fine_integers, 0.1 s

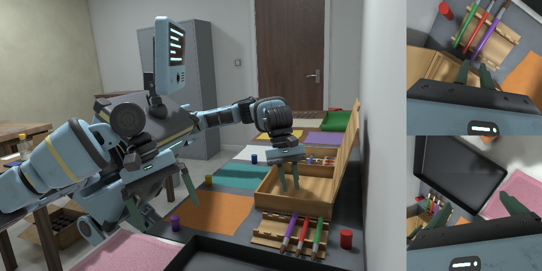R 435 -390 201, 33 0 -94, -72 -65 -25, 110. L 621 -26 116, 20 -24 -95, -94 -32 -12, 24. Base. Camera 759 -816 495, -45 86 -25, 89 44 -9
43513,-38994,20101,-26958,12376,-4595,11000,62098,-2553,11615,24465,-17887,4743,2438,0,0,0

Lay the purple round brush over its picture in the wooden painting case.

43503,-38981,20108,-26953,12371,-4595,11000,62317,-5730,10915,22999,-19879,4803,2438,9,-9,0
